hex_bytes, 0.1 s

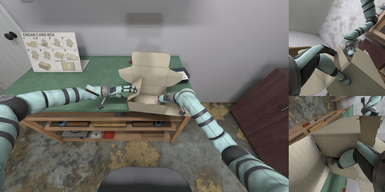R 118 538 422, 8 82 57, -99 -1 15, 0, tips 12 30 104, 18 41 104, 4 39 104. L -80 454 394, 76 63 17, -64 77 2, 81, tips 13 11 103, 18 -87 104, 4 -90 105. Base. Head 1 44. Camera 1390, 0 76 65, 100 0 0

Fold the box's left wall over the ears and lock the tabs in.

800800800800800800FFF80080080080080080080080080081682185371180882201480080080080080C80B800800800800800800800800
